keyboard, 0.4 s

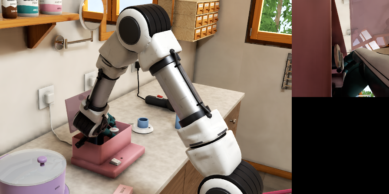R -84 544 1163, 60 65 46, -42 -23 88, 41, tips 15 19 125, 23 75 126, 6 75 126, -10 40 65. Camera 624, 2 32 95, 100 -6 0

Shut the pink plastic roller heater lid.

> r36 w1
